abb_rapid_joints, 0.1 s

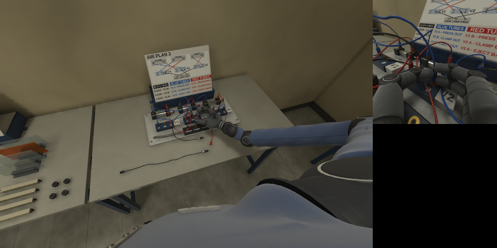R joints 32 64 -84 106 33 -4 144, 742 -287 61, 85 49 -18, 50 -86 4, 3, tips 0 -15 159, 15 9 161, -15 12 161. Torso joints 885. Base. Head -16 53. Camera 125 -30 830, 57 -17 -80, -28 -96 0
MoveAbsJ [31.8,63.5,-84.0,106.0,33.4,-3.5,143.7], vmax, fine, tool0;
g_MoveTo 2.8;
Set_thumb [0.0,-14.8,159.3];
Set_index [15.2,8.6,160.6];
Set_middle [-15.2,12.5,161.4];
Set_torso [884.8];
Set_base [0.0,0.0,0.0];
Set_head [-16.5,53.2];

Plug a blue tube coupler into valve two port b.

MoveAbsJ [31.5,63.1,-84.0,105.2,33.5,-3.2,143.8], vmax, fine, tool0;
g_MoveTo 0.0;
Set_thumb [0.0,0.1,150.3];
Set_index [15.2,-2.1,154.1];
Set_middle [-15.2,-1.6,153.5];
Set_base [0.1,0.1,0.0];
Set_head [-16.4,53.2];
